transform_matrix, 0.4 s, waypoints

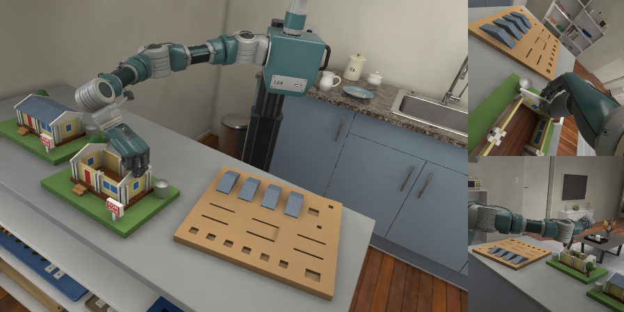R 569 -445 982, 0 3 -100, 43 90 2, 2, tips 15 37 125, 24 55 125, 6 54 125, -10 41 62, -22 40 56. Base. Camera 1323 -265 1538, -85 9 -53, 1 99 15
matrix: -0.904 0.427 0.000 0.569 0.427 0.904 0.026 -0.445 0.011 0.023 -1.000 0.982; gripper: 0.002; thumb: 0.015 0.037 0.125; index: 0.024 0.055 0.125; middle: 0.006 0.054 0.125; ring: -0.010 0.041 0.062; little: -0.022 0.040 0.056
base: 0.000 0.000 0.000

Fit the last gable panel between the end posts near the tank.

matrix: -0.904 0.427 -0.001 0.569 0.427 0.904 0.026 -0.445 0.011 0.023 -1.000 0.980; gripper: 0.006; thumb: 0.015 0.035 0.125; index: 0.024 0.057 0.126; middle: 0.006 0.056 0.126; ring: -0.010 0.041 0.063; little: -0.021 0.040 0.056
